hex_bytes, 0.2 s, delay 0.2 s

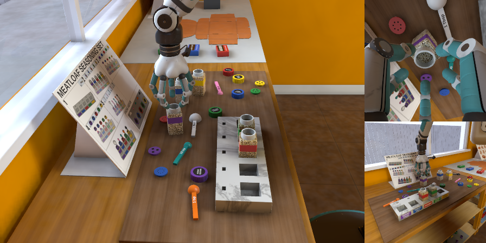R -51 530 981, 0 100 0, 11 0 -99, 58, tips 0 -37 147, 35 -11 146, 22 30 146, -21 30 147, -35 -11 146. Base. Camera 660, -2 53 85, 100 4 0

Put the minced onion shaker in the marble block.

800800846800800800A29800800800800800800800800800800800800800800800800800800
